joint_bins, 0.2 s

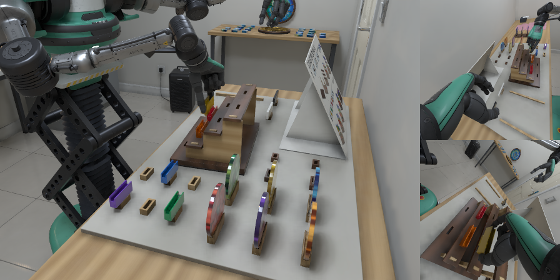R joints 68 34 -59 86 93 -75 -64, 523 -56 174, 20 5 -98, -22 98 0, 43, tips 15 7 124, 15 86 125, 6 45 63, -10 42 56, -22 42 51. L joints 64 60 -21 65 97 -101 -26, 501 429 315, -22 -31 -92, -82 57 0, 40, tips 15 -19 125, 23 -74 125, 6 -74 125, -10 -40 66, -22 -39 59. Torso joints 288. Base. Camera 929 -804 501, -42 78 -46, 88 47 1

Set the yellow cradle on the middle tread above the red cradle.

133 105 122 120 116 133 141 74 128 128 128 128 128 128 128 128 128 128 128 128 128 128 128 128 128 128 128 128 128 128 107 128 128 128 128 128 128 128 128 128 128 128 128 128 128 128 128 128 128 128
